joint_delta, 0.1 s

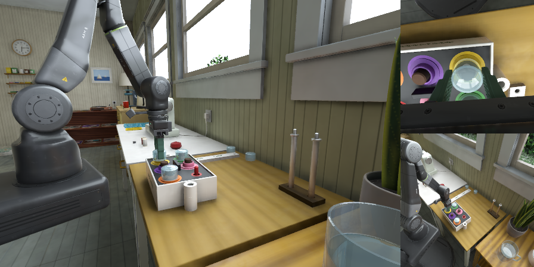R joints -1 31 121 0 28 22, 364 -58 99, 0 0 -100, 35 94 0, 46. Torso joints 450. Base. Camera 13 -668 298, 65 73 -19, 74 -67 -1

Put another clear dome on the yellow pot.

R500512501500486500496 B500500500
